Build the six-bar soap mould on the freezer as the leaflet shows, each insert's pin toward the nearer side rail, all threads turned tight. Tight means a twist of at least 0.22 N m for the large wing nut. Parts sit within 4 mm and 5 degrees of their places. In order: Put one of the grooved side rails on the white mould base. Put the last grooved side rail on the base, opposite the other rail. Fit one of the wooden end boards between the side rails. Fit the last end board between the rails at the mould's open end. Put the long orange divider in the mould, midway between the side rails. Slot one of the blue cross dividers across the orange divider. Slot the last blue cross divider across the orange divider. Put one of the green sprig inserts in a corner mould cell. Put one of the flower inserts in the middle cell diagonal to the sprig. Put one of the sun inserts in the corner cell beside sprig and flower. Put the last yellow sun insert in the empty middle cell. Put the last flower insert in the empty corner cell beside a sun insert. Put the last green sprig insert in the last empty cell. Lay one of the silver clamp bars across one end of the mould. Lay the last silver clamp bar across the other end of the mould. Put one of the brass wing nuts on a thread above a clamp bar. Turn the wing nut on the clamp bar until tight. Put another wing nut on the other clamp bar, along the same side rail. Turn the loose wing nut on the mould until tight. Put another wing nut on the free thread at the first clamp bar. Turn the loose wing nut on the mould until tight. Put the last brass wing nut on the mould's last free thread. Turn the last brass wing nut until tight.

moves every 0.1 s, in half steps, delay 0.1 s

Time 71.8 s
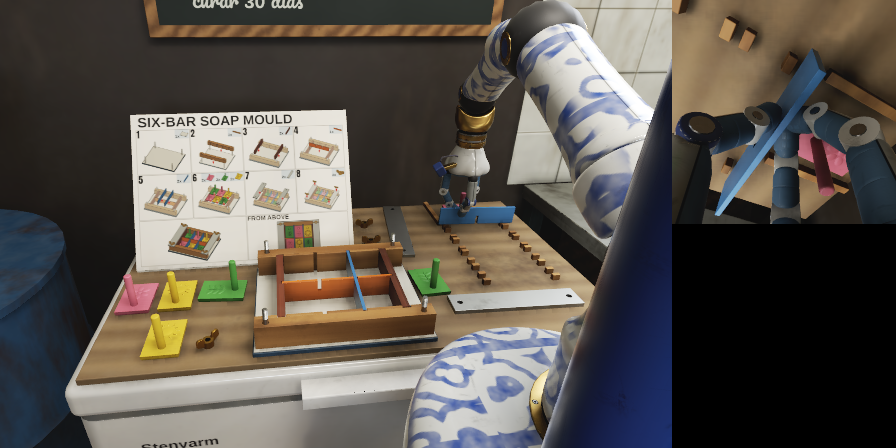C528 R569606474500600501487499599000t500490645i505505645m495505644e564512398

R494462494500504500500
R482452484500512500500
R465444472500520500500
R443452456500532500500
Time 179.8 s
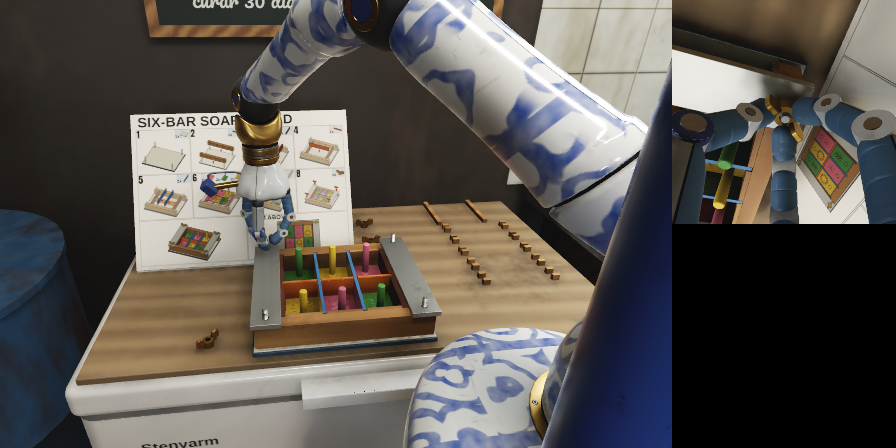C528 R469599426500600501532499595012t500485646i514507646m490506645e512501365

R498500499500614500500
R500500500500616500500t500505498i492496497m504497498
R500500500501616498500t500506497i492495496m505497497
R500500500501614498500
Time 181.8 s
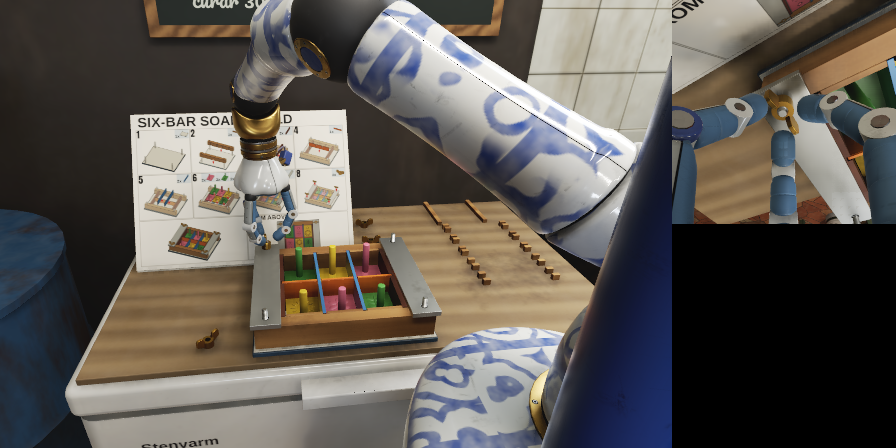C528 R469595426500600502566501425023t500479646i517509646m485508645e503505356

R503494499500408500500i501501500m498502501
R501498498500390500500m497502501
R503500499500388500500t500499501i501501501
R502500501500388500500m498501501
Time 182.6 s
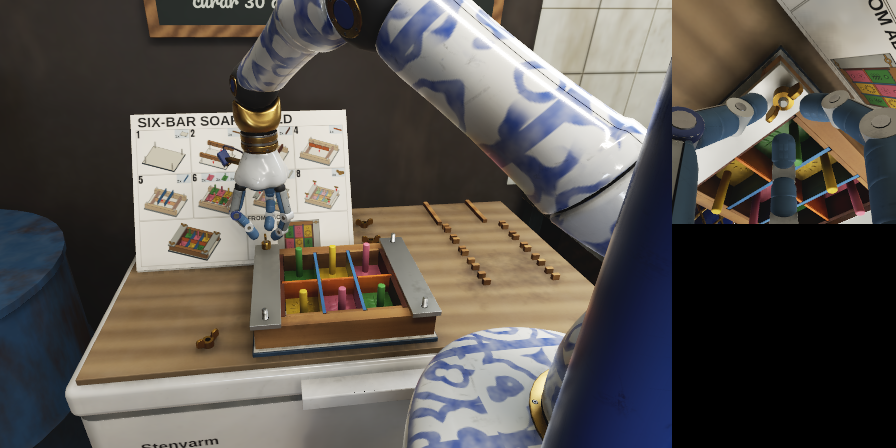C528 R469594426500600501579499561027t500478647i518511647m482510646e511499363

R502500501500388500500
R500498500500388500500
R499498502500388500500
R499500502500386500500
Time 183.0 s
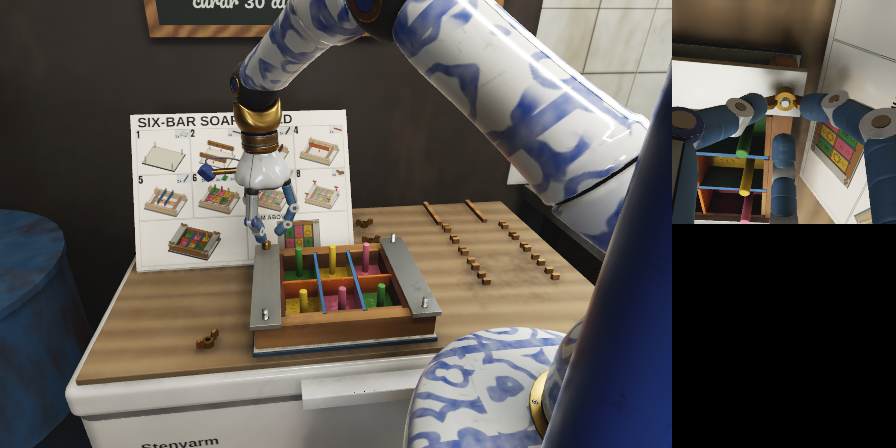C528 R469594426500600501509499600027t500478647i518511647m482510646e516498367

R501500503500386500500
R500500500501388498500
R500500500499388497500
R500500500498388499500
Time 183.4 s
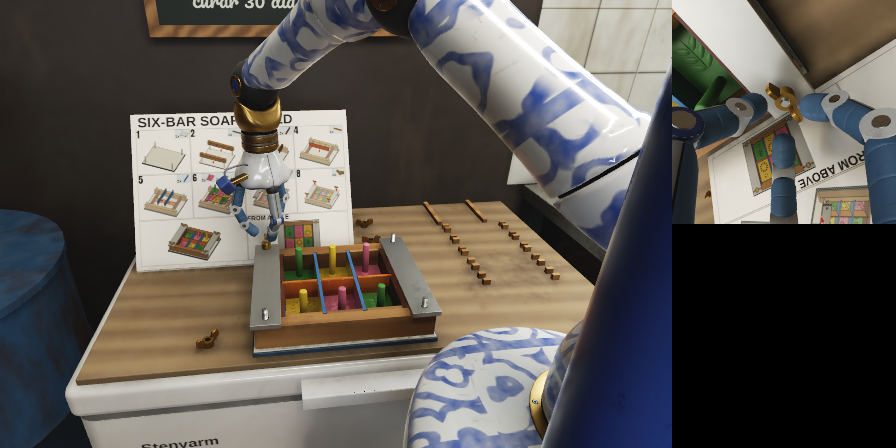C528 R469594426500600502432499573027t500478647i518511647m482510646e520498371

R499500502500388500500e514502515
R498500499500388500500
R498500499500386500500
R500500500500386500500
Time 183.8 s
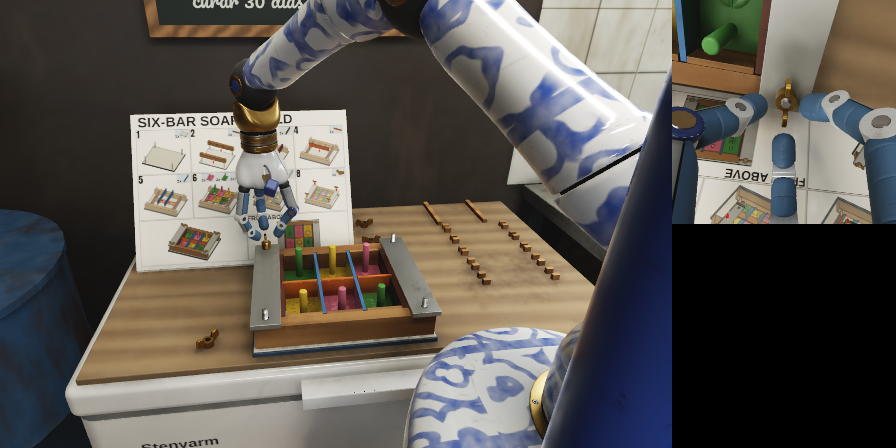C528 R468594426500600501400500499027t500478647i518511647m482510646e523498374

R500498500500388500500
R498498499498388499500
R498500499498388499500
R501500498500388500500
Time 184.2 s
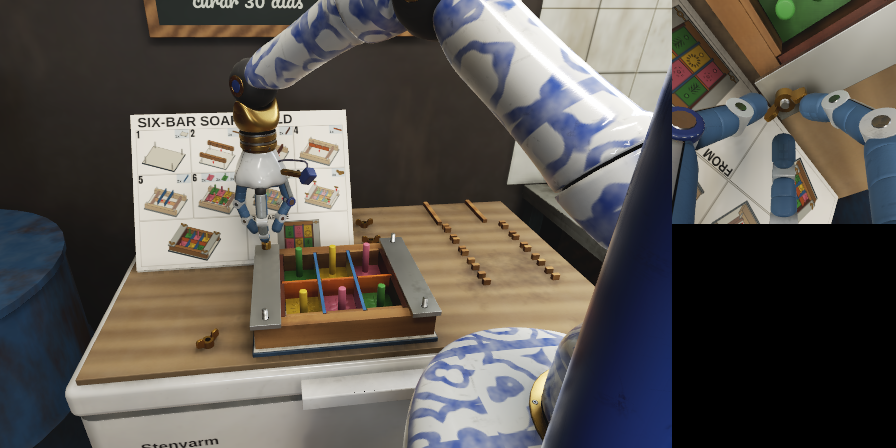C528 R468594426500600500433500425027t500478647i518511647m482510646e527500379

R501500498500388500500
R501500498500388500500
R500500500500388500500
R501498498500388500500
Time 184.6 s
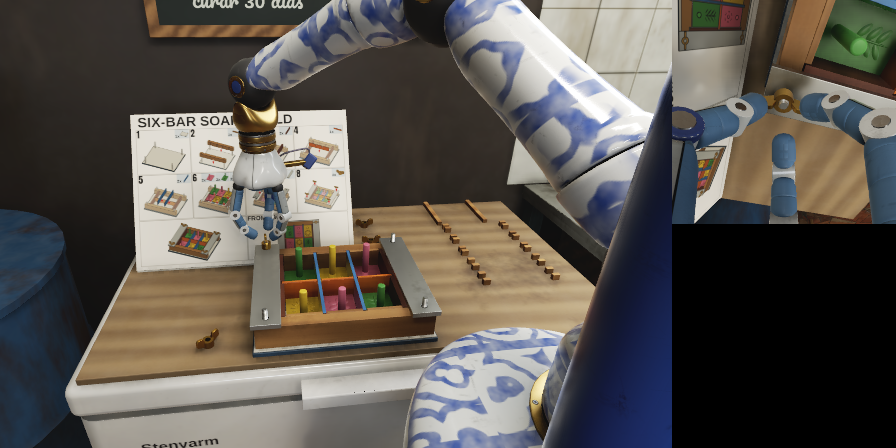C528 R468594425500600500510500401027t500478647i518511647m482510646e531501382

R501502498500392500500
R500510500500422500500
R502520501500458500500t500504500i497499500m502499500
R502524501500484500500t500506500i495497500m504498500
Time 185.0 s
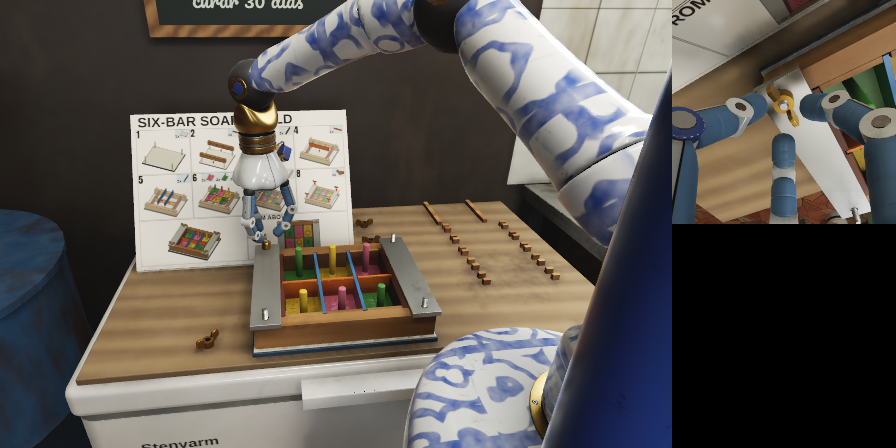C528 R468596425500600500569500428027t500478647i518510647m482510646e533504385

R501524498500500500500m504498500
R500514500500530500500t500504498i496497498m504498498
R500506500500562500500t500509495i490494494m511494494
R500500500500588500500t500507496i491495495m509495495
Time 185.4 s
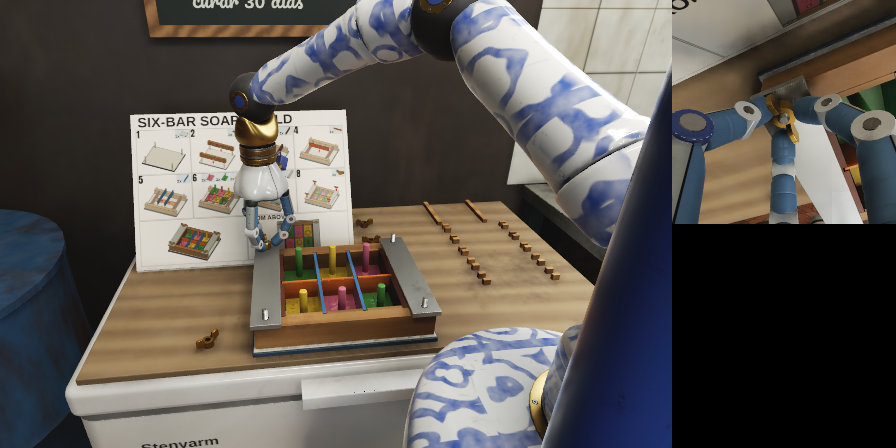C528 R468600425500600500561500421016t500484646i513508646m486508645e532505385

R500498500500604500500t500507496i491495495
R502498501502612501500t500509496i489494494m508496496
R502498501502614501500t500510495i487492492m510495494
R502498501500614500500t500512495i485490491m513494493
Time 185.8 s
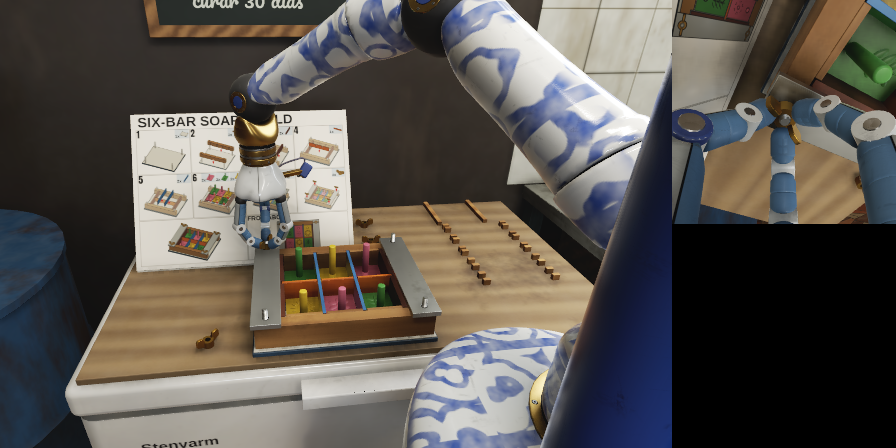C528 R468600425500600501489501401012t500486645i512508645m488506644e528502382

R502498501500614500500t500513494i484489490m514493492
R502498501500614500500t500513493i484489489m515493491e477492477
R503500499500614500500t500510494i487490491m510496494
R503502499500614500500t500508495i491493494m507498496
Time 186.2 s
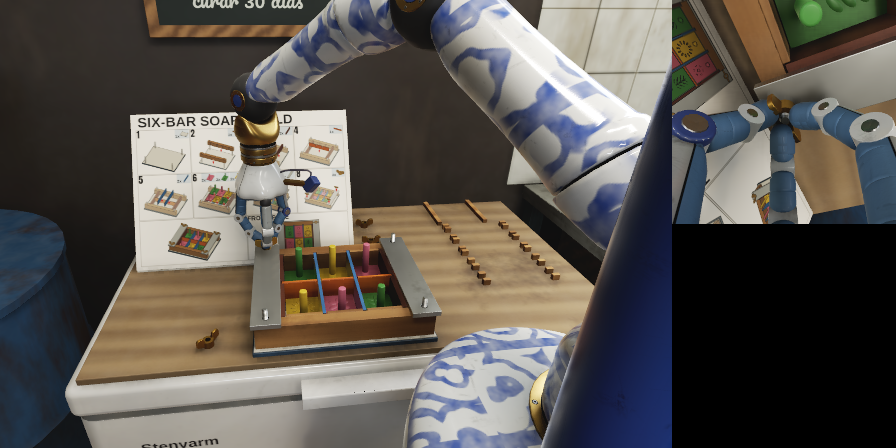C528 R468599426500600500419500442007t500487645i510507644m491504643e524501377

R503502499500614500500m508497496
R503502499500614500500t500508496
R503502499500614500500t500509495i489492493m509496495
R503502499500614500500
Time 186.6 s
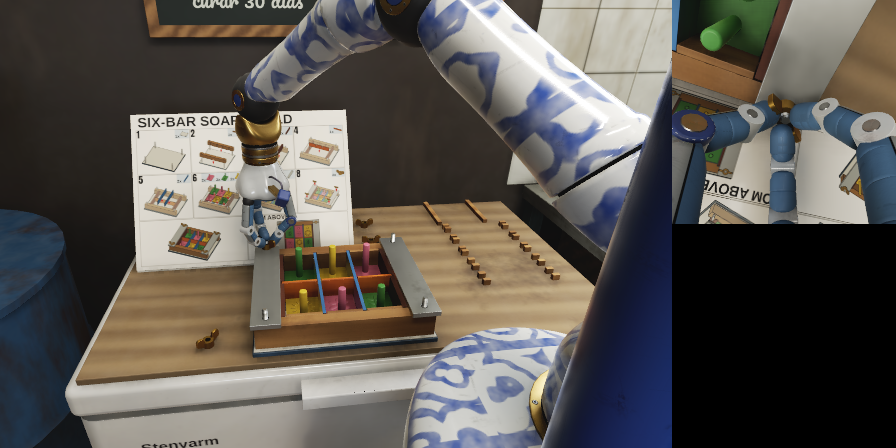C528 R469599426499600501402499522007t500488645i510508644m491504643e520500373

R501502498498614499500
R501502498498614499500
R501502498501614498500
R501502498501614498500
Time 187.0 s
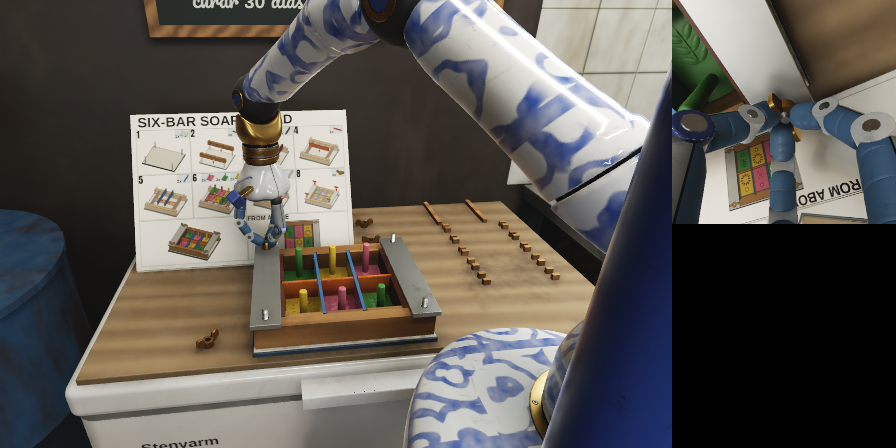C528 R469599426500600501451499587007t500488644i510507644m492504643e516500369

R501502498500614500500
R501504498500614500500e474508477
R501502498500614500500
R498502499500614500500
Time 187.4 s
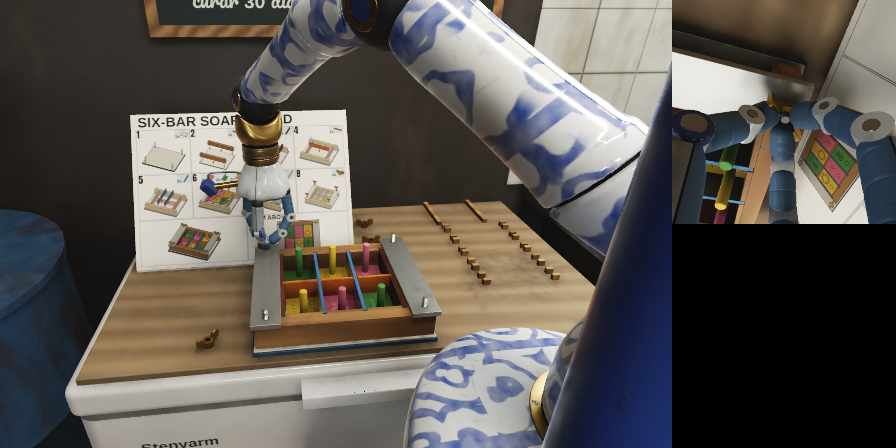C528 R469599426500600501533499595007t500488644i511507644m492504643e511501365

R500504500500612500500
R500504500500614500500
R500504500500614500500
R500504500500614500500
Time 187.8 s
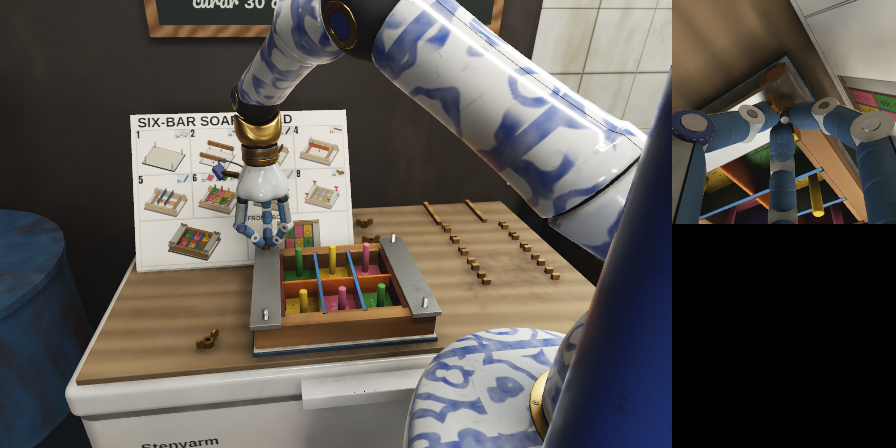C528 R469599425500600501592499539007t500488644i510507644m492503643e507503361

R500504500500614500500
R500504500500614500500
R501504503500610500500i488492493e475522483
R501504503498596499500t500505498i493495496m504499498
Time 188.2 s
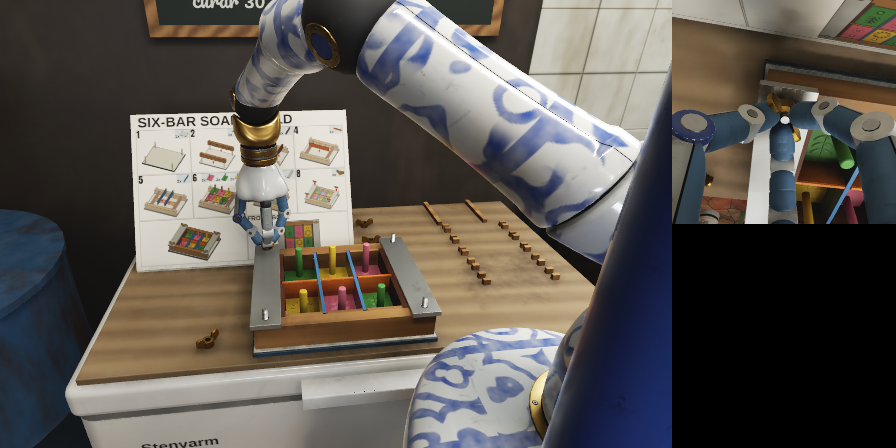C528 R469599426500600502590501457007t500488644i510507644m491503643e503506357

R502504501498578499500t500497500i502500500m497504501
R502504501500546500500t500492502i508503502m491507503
Rt500491502i509504503m489508504
Rt500492502i509504503
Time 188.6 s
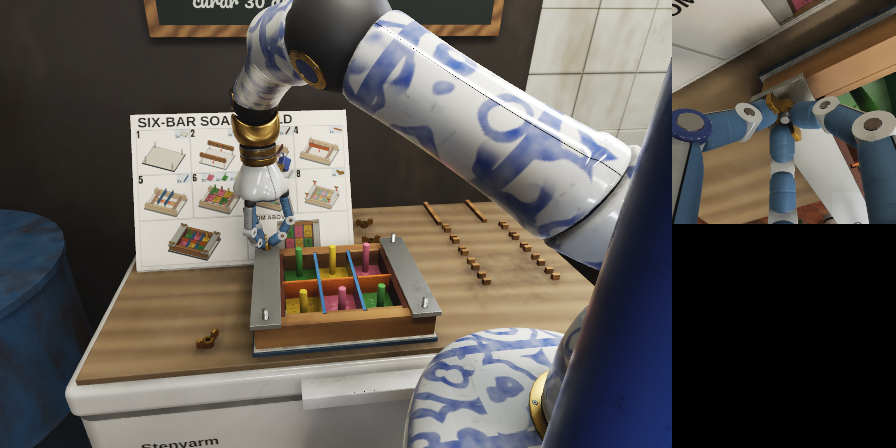C528 R469599426500600501562501422013t500484645i512508644m488506644e501508356

Rt500495501i504502501m496502501
R500498500500500500500t500498500i501500500m499500500
R500488500t500501500i499500500
R502478501500498500500t500502500
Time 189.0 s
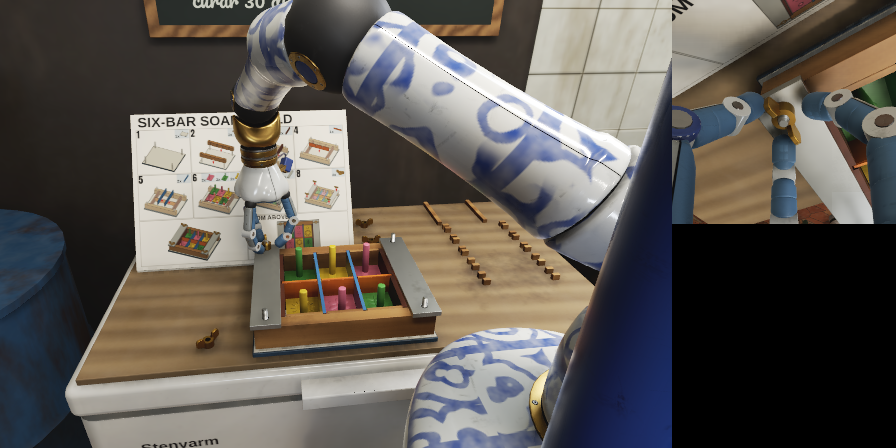C528 R469599426500600501561501421029t500477647i520511647m481511646e501508356

R503474499500490500500
R501476498500476500500
R501486498500440500500
R502494501500406500500
